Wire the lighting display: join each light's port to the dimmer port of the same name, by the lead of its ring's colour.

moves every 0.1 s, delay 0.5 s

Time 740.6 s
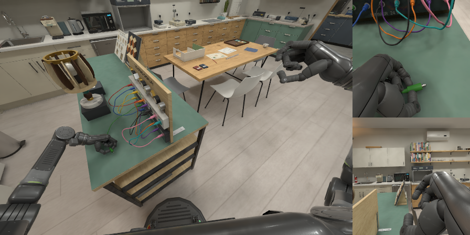C548 R572539336418548531493438578016t517525607i517568608m507543574r490540566l479539560e620598262 L410653328538587469437500422000t518466606i519444608m506457569r491460561l480460555e386608251 E494547

Lt503480487i500518487m500499498l500499499
Lt503481489i502517489m500499498r500499499l500499499
Lt502486492i502513492r500499499
L500498500500499500500m500499499l500499499
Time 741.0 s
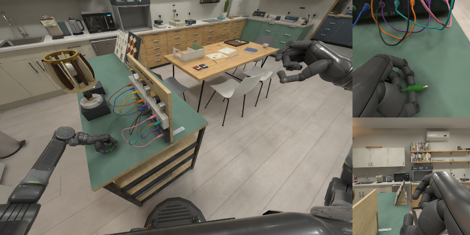C548 R572539336418548531493438578016t517525607i517568608m507543574r490540566l479539560e619598262 L410652328538587469437500422000t517466607i522444608m506456565r490460558l479460552e386608251 E494547

L500489500500496500500t503483490i503516490r500498499
L500476499500491500500t502487493i501512493
L499461499500486501500t502488494i501511494e483489479
L499451500499482502500
